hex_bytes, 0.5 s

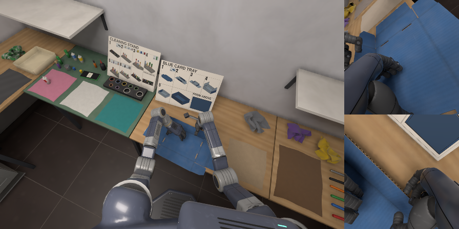R 203 947 429, -11 93 -36, 27 38 89, 21, tips 17 22 106, 17 72 108, 6 44 75, -10 40 66, -22 39 60. L 66 987 408, 2 100 0, -94 2 35, 90, tips 15 6 124, 21 -99 126, 4 -100 125, -12 -100 122, -28 -99 105. Base. Camera 1004, 4 86 50, 100 -5 0

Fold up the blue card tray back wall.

7F984D7DC800800800C93800800800800800800800800800800800800800800800800800800800800800135800800800800800800800800800800800800800800800800800800
